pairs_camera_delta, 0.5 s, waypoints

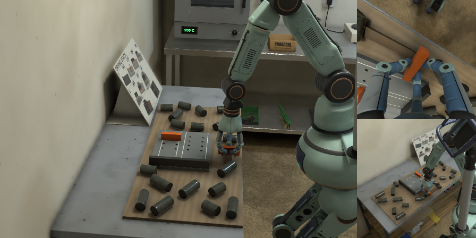R 188 116 1869, -2 90 44, -11 44 -89, 19, tips 0 -20 146, 13 10 144, -13 10 144. Base. Camera 993, 2 -90 -44

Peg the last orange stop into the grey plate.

position x=-83 y=-46 z=+39 rotation rx=+2.5 ry=+0.1 rz=-0.3 grip=-15 thumb thumb_x=+0 thumb_y=+8 thumb_z=-3 index index_x=-4 index_y=-5 index_z=-3 middle middle_x=+4 middle_y=-5 middle_z=-3 | base forward=+0 left=+0 turn_left=+0.0
